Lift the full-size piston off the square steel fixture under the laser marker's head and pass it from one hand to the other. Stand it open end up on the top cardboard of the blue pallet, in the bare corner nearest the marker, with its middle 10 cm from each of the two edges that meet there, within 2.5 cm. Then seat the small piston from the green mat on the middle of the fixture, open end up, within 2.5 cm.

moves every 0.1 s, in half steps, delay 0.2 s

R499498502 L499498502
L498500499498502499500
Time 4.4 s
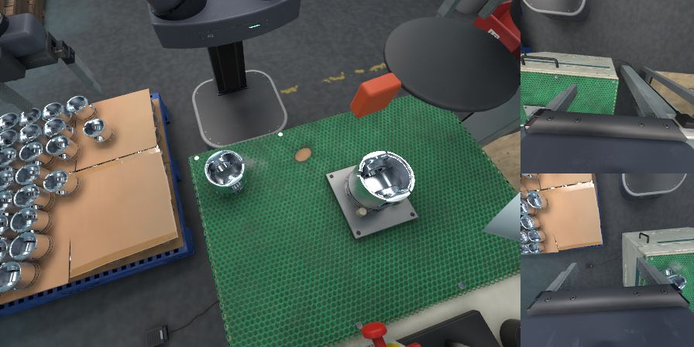C567 R409582320500600500595500530110e388499392 L604584373500600500595500530110e564501436

L494502492496504501500
L489506482489508501500
L482510470482512503500
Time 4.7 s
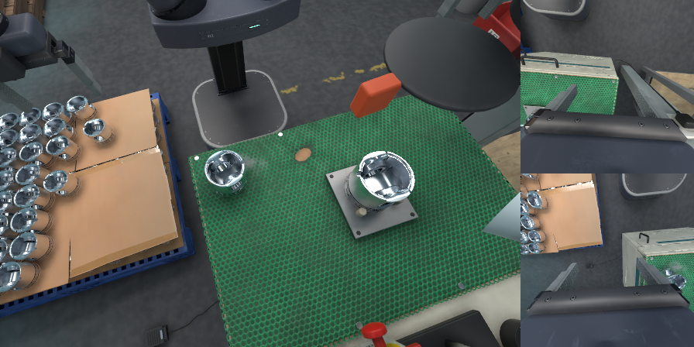C567 R409582320500600500595500530110e388499392 L604585372500600499596500529110e564501436

L473512457478516504500
L469516449474520505500
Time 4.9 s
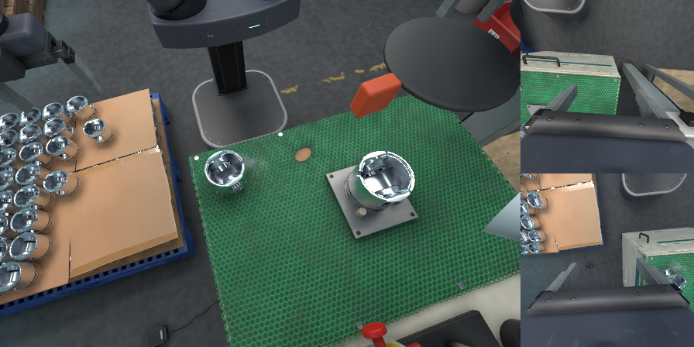C567 R409582320500600500595500530110e388499392 L603586370499600495597502526110e565501436

L467518444472522504500
L469516445472522504500
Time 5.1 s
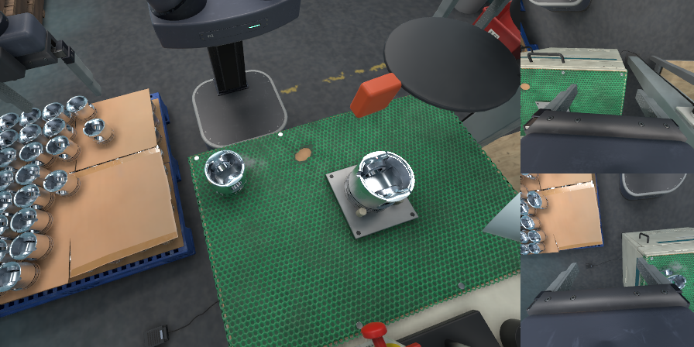C567 R409582320500600500595500530110e388499392 L600587364497599486598506519110e566502437

L467516444470524503500
L466516446470522503500
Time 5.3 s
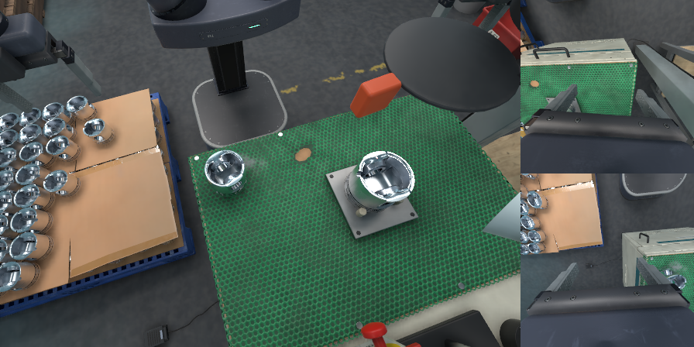C567 R409582320500600500595500530110e388499392 L597589360495598479599508513110e566502437

L466516446471522506500
L468514447471522506500
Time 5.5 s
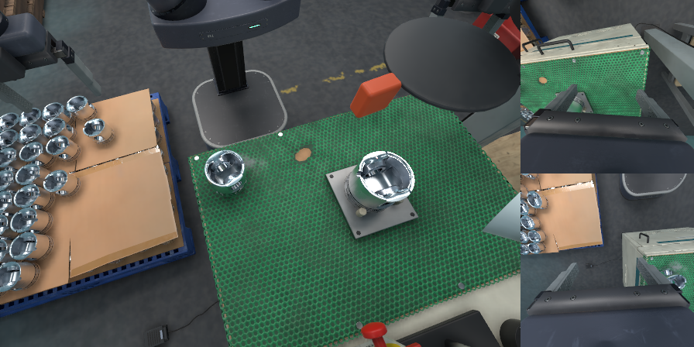C567 R409582320500600500595500530110e388499392 L593591352490594466599511500110e569505437

L468514447470522503500
L466514446470522503500
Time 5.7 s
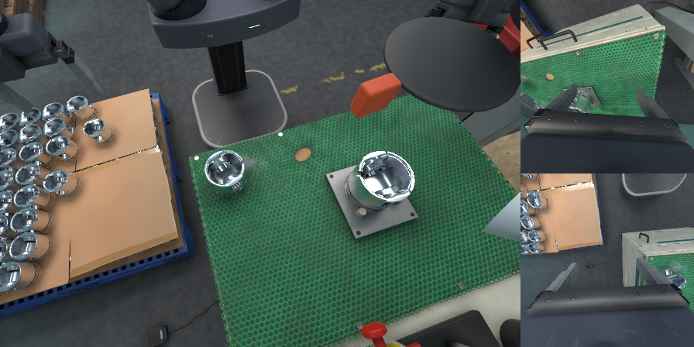C567 R409582320500600500595500530110e388499392 L590593347486591460599512493110e570506436

L465514448472522504500
L465514448471522506500
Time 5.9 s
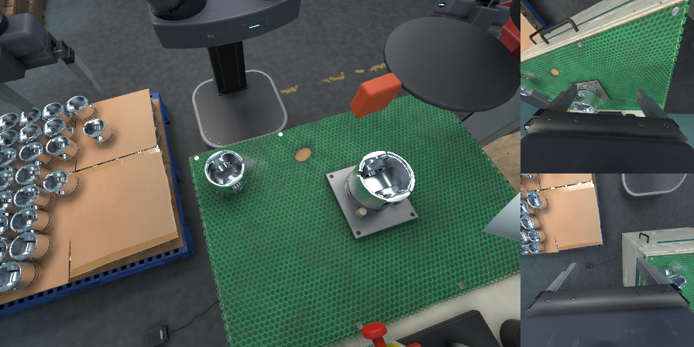C567 R409582320500600500595500530110e388499392 L586595340480584450597512481110e575511435

L465514448471522506500
L465514448469522505500
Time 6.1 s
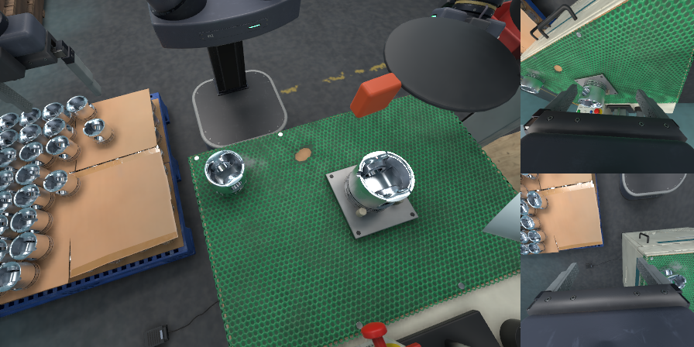C567 R409582320500600500595500530110e388499392 L582597334474578443595511472110e579516434

L463514449470522503500
L465512450472522504500
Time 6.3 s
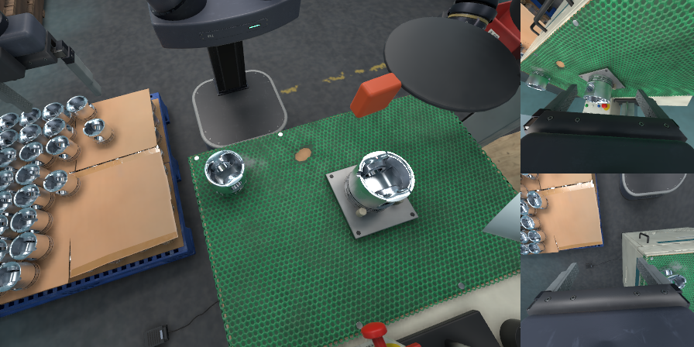C567 R409582320500600500595500530110e388499392 L578598328467571438592510463110e584523433

L466512452472522504500
L472510460476518503500
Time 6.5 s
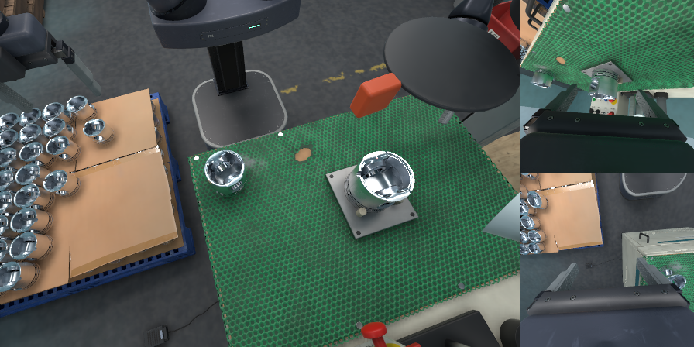C567 R409581320500600500595500530110e388499392 L574600322461563433589507454110e588531431

L479506473482512503500
L485504481489508503500
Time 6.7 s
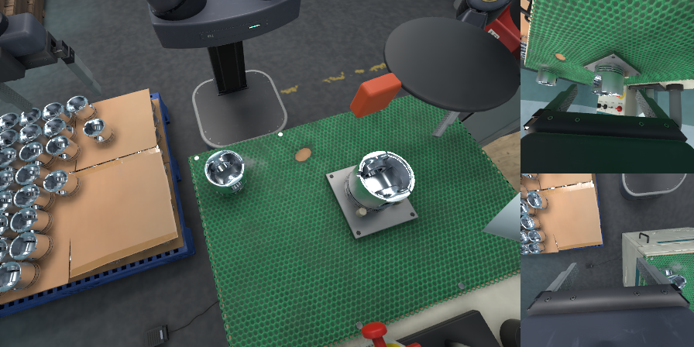C567 R409582320500600500595500530110e388499392 L572601318456558431585504448110e589535430

L492500491493504502500
L494500498
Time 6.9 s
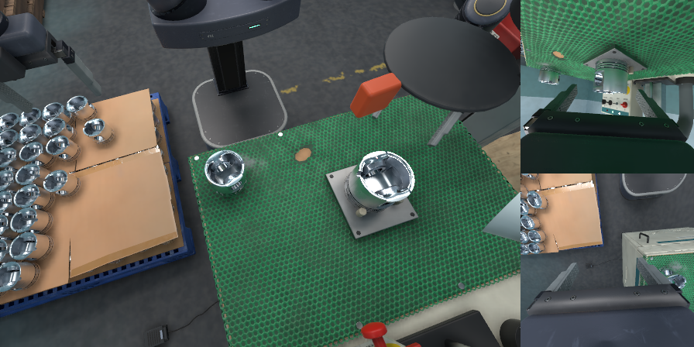C567 R409582320500600500595500530110e388499392 L569602314451551430582501443110e591543428

hold
hold
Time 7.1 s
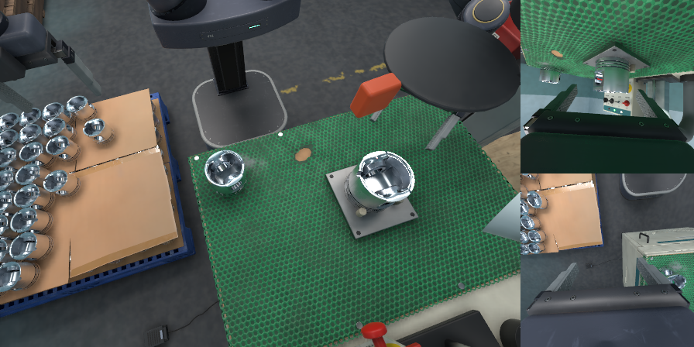C567 R409582320500600500595500530110e388499392 L568602313450550429582500442110e591544427

hold
hold
L499496502
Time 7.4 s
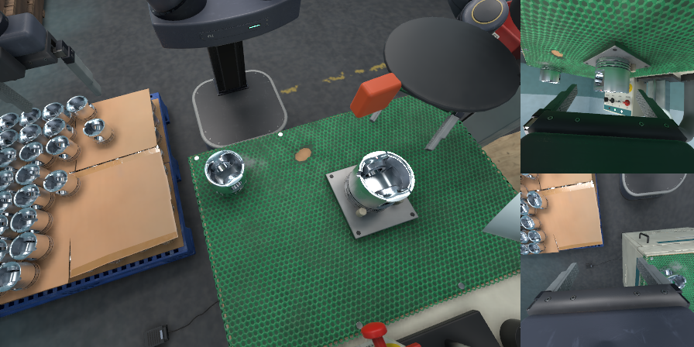C567 R409582320500600500595500530110e388499392 L568602313450550429582500442110e591544427

hold
hold
L498498501
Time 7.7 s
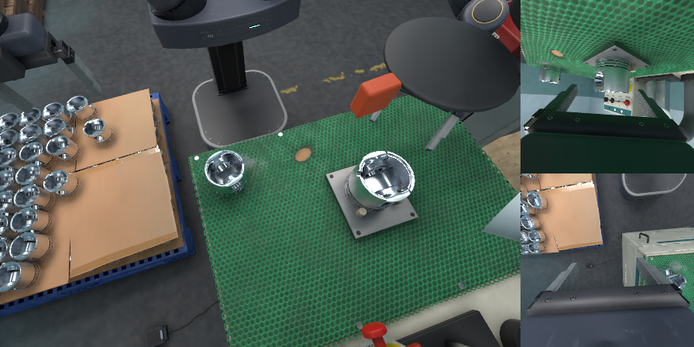C567 R409582320500600500595500530110e388499392 L568602313450550429582500442110e591544427

L497502495
L494506484
L489514467
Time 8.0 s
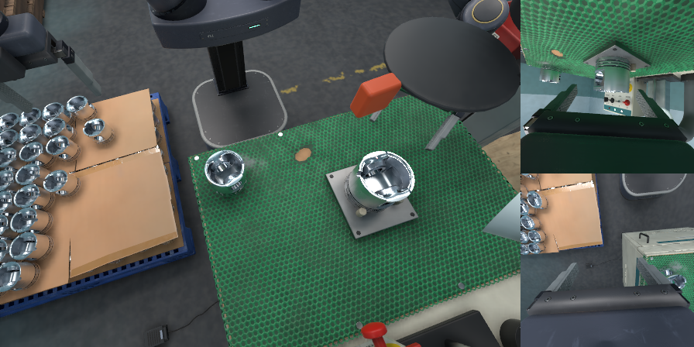C567 R409582320500600500595500530110e388499392 L568602313450550429582500442110e591544427

L483522453
L474530440
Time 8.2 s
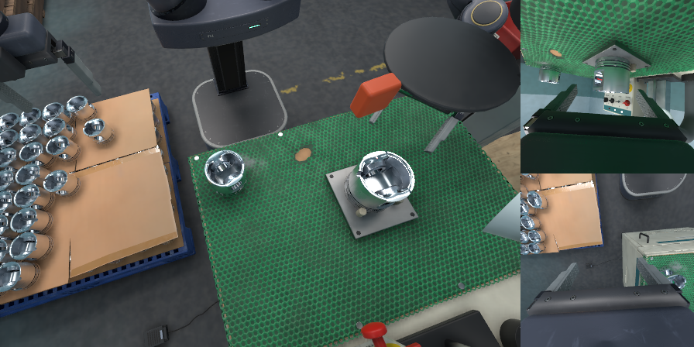C567 R409581320500600500595500530110e388499392 L568603311450550429582500442110e590546424

L465532435
L463528443
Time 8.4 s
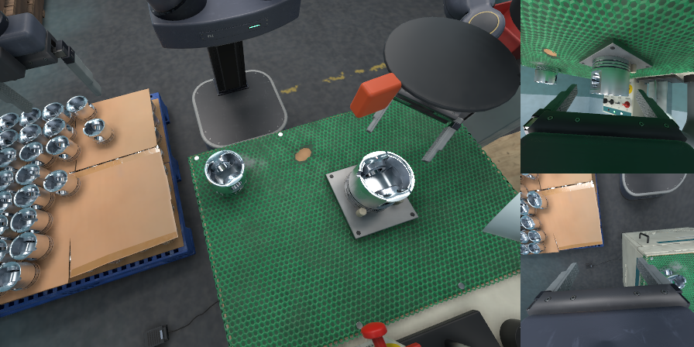C567 R409582320500600500595500530110e388499392 L566606305450550429582500442110e588550417

L464522452
L472514462
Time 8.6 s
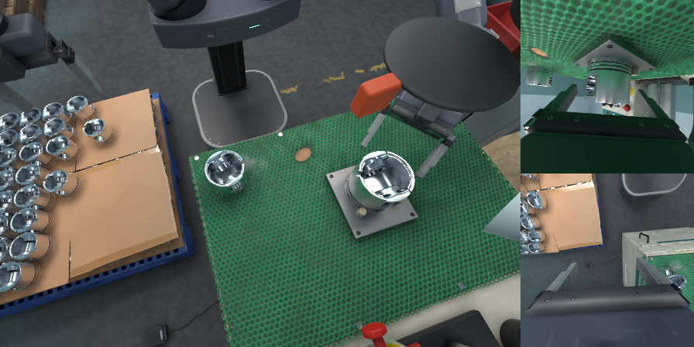C567 R409582320500600500595500530110e388499392 L562610298449550429581500442110e584553411

L481508473
L488504484
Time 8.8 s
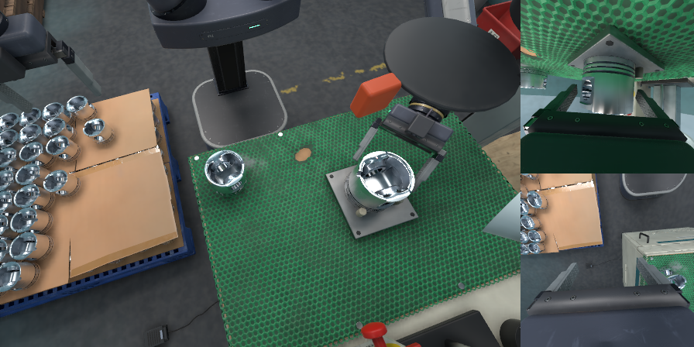C567 R409582320500600500595500530110e388499392 L559612294450550429581500442110e583555409

L492502491
hold
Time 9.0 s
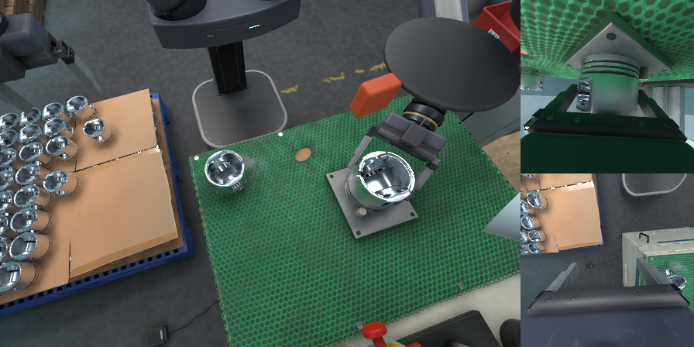C567 R409582320500600500595500530110e388499392 L556613290450550429582500442110e580557405

hold
L501498502500500500460
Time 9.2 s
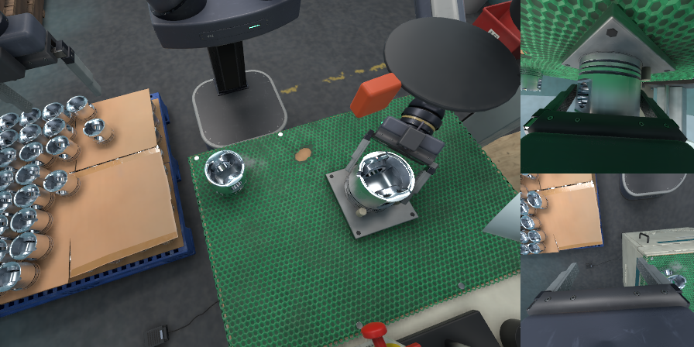C567 R409582320500600500595500530110e388499392 L555613289450550429582500442110e579557404

L499498502500500500460
L499498502500500500460
hold
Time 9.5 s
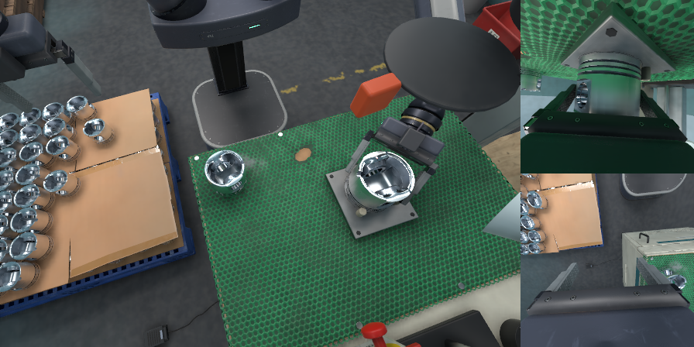C567 R409582320500600500595500530110e388499392 L556613289450550429582500442110e579557404

hold
L499498504500500500490
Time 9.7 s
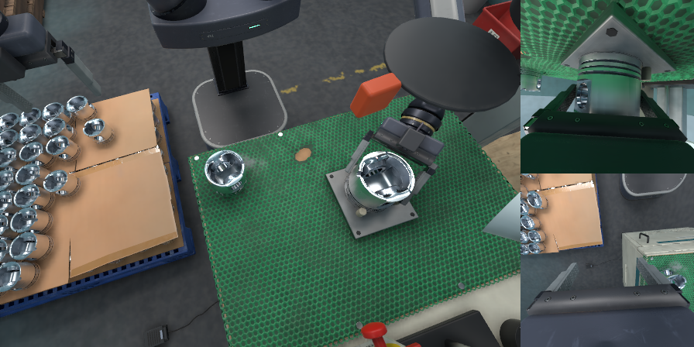C567 R409582320500600500595500530110e388499392 L556613289450550429582500442105e579557404

R501498502 L499496502500500500490
R510498501 L499490502500500500490
R523496499500500500489 L497480503
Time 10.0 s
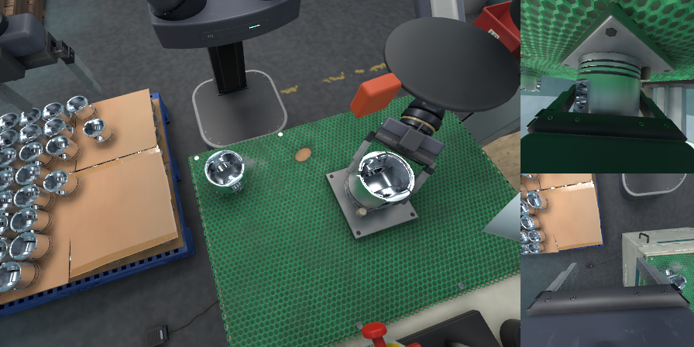C567 R409582320500600500595500530110e388499392 L556613289450550429582500442105e579557404

R545492495 L490460505
R566488495500500500478 L481440507498500499500
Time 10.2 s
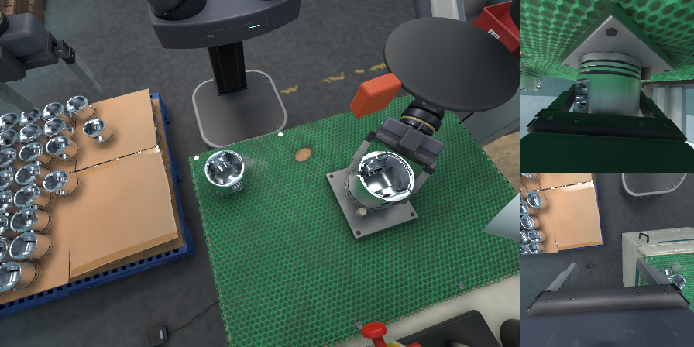C567 R410582320500600500595500530110e388499392 L556613289450550429582500442105e579557404

R586484492 L464426516
R599484490498500499488 L448422522
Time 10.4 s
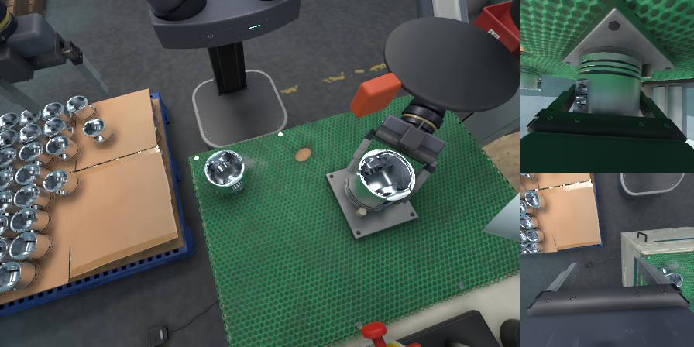C567 R416581319500600500595500530096e391500389 L554609289450551430582500442105e579552405

R603484489 L431428527
R603484489500500500488 L422440531
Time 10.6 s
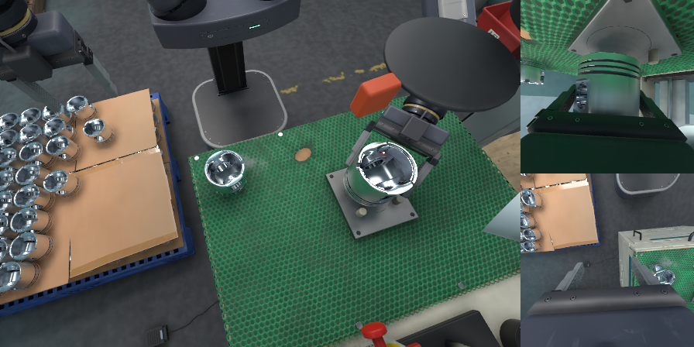C567 R423579318500600500595500530088e392500388 L551604290450551429582500442105e579548406

R606482486 L410448536498502501500
R604482487500500500489 L408460537
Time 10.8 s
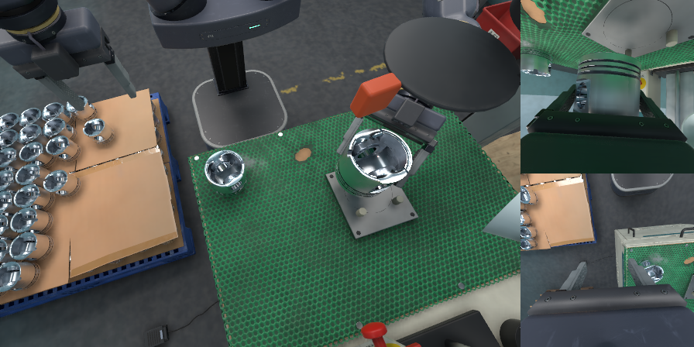C567 R434578317500600500595500530077e396501384 L544597293451551429582500443105e578541409

R606484488 L403472538
R602484489499500498489e561528456 L404482536
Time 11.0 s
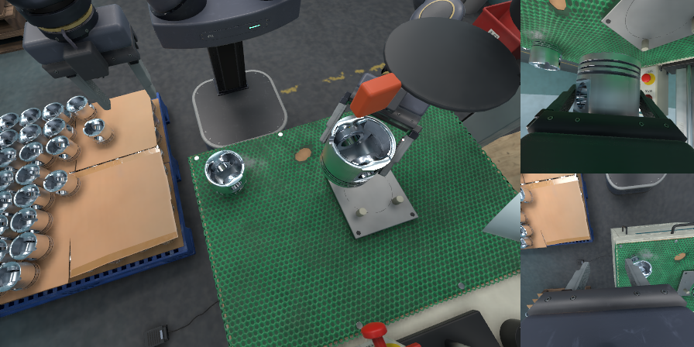C567 R449576315499600500595501530058e405504376 L532591297450550429582500442105e576532411

R605484490e569530458 L399488539
R600484488500500500492e576532462 L403490538
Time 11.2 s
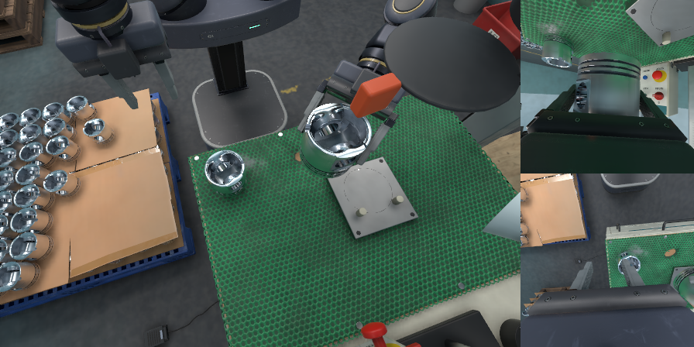C567 R460574313499600500595501530047e412507372 L522589301450550429582500442105e573527411

R593486490e578532469 L412488536
R573488493498500499497 L428490531
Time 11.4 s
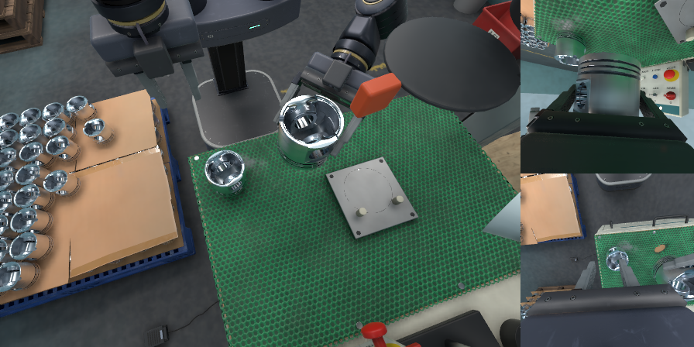C567 R471572312500600500595500530037e420510368 L511588305450550429582500442105e569524410

R551490497 L449492522
R532494497 L467492513
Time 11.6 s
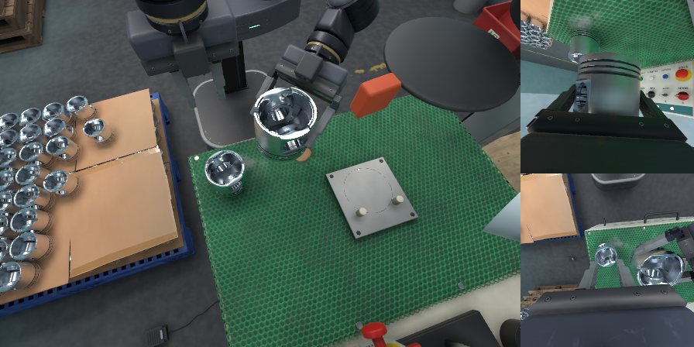C567 R479571311500600500595500530035e424511367 L504588308450550429582500442105e568522410

R515498500 L488492507
hold
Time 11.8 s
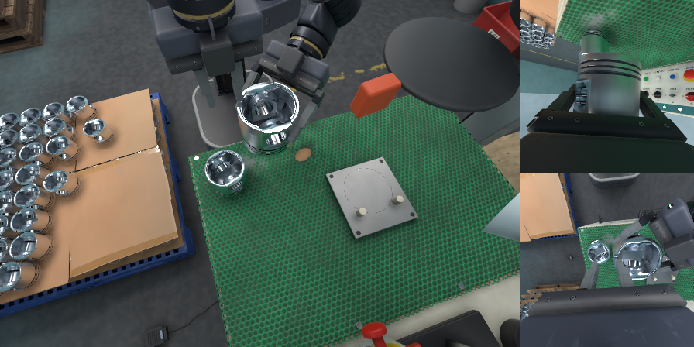C567 R486570310500600500595500530032e431514365 L497587310450550429581500442105e564519409

hold
hold
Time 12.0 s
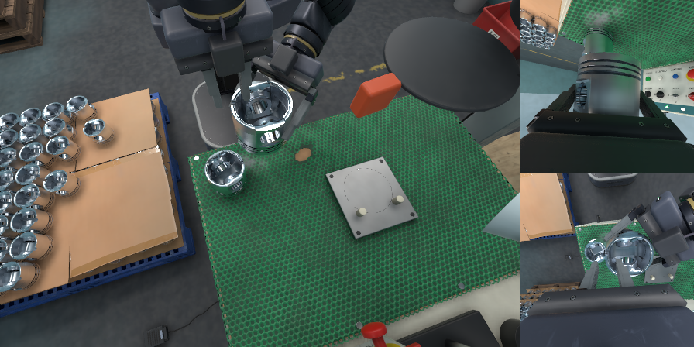C567 R487570310500600500595500530032e431514365 L496587310450550429581500442105e564519409

hold
hold
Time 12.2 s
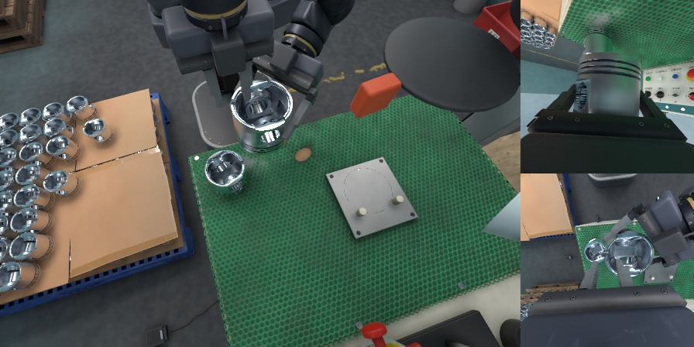C567 R487570310500600500595500530032e431514365 L496587311450550429581500442105e564519409

hold
R497496503
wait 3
